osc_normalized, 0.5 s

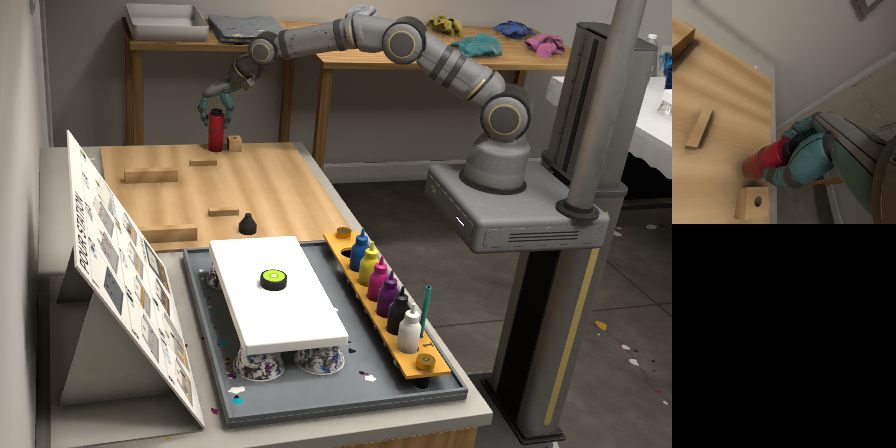R 630 -306 77, 0 0 -100, 87 -49 0, 31, tips 13 16 104, 17 60 105, 3 60 105. Base. Camera 884 1469 741, -27 -85 -45, -96 26 10

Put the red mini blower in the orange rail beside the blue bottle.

[-0.028, 0.319, 0.319, 0.000, 0.000, 0.161, 0.60, 0.000, 0.000, 0.000, 0.004, -0.009, -0.003, -0.001, -0.009, -0.002, 0.000, 0.000, 0.000]
